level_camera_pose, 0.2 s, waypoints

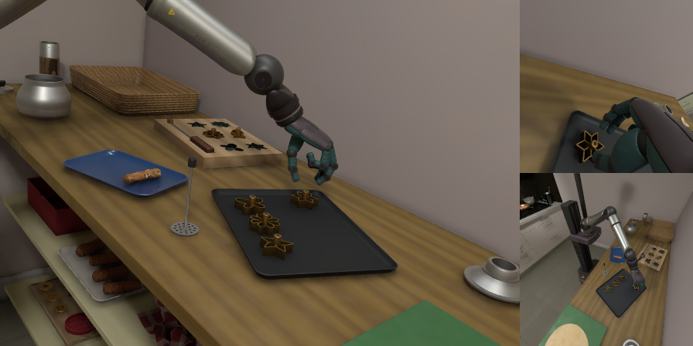R 154 344 963, 6 100 1, 99 -6 9, 34, tips 15 22 124, 24 71 125, 6 71 126, -10 40 66, -22 39 60. Base. Camera 412, 5 34 94, 99 -15 0
R539586491506600501599494509034t500500500i500500500m500500500r500500500l500500500 B500500500

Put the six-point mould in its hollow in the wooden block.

R539587491507600501599493509034
